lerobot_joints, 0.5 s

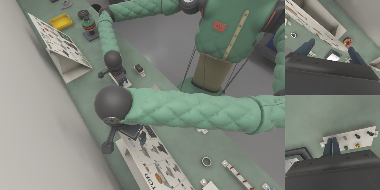R joints 47 70 -46 123 -100 99 -110, 616 -417 33, 0 0 -100, -40 -92 0, 4. L joints 97 6 -79 65 -88 104 -120, 892 -145 277, 0 0 -100, 0 -100 0, 110. Torso joints 605. Base. Camera 1000 23 809, -42 -32 -85, -51 86 -7
{"right_j1.pos": 47.0, "right_j2.pos": 70.4, "right_j3.pos": -45.7, "right_j4.pos": 122.9, "right_j5.pos": -100.2, "right_j6.pos": 99.4, "right_j7.pos": -110.2, "right_grip.pos": 4, "left_j1.pos": 97.5, "left_j2.pos": 6.0, "left_j3.pos": -78.7, "left_j4.pos": 65.0, "left_j5.pos": -88.3, "left_j6.pos": 103.5, "left_j7.pos": -120.0, "left_grip.pos": 100, "t1.pos": 604.7, "forward.pos": 0.0, "left.pos": 0.0, "turn_left.pos": 0.0}

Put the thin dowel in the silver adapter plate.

{"right_j1.pos": 50.6, "right_j2.pos": 69.0, "right_j3.pos": -44.2, "right_j4.pos": 123.8, "right_j5.pos": -97.2, "right_j6.pos": 104.0, "right_j7.pos": -107.9, "right_grip.pos": 0, "left_j1.pos": 97.5, "left_j2.pos": 6.0, "left_j3.pos": -78.8, "left_j4.pos": 65.0, "left_j5.pos": -88.4, "left_j6.pos": 103.6, "left_j7.pos": -120.0, "left_grip.pos": 100, "t1.pos": 604.6, "forward.pos": 0.0, "left.pos": 0.0, "turn_left.pos": 0.0}
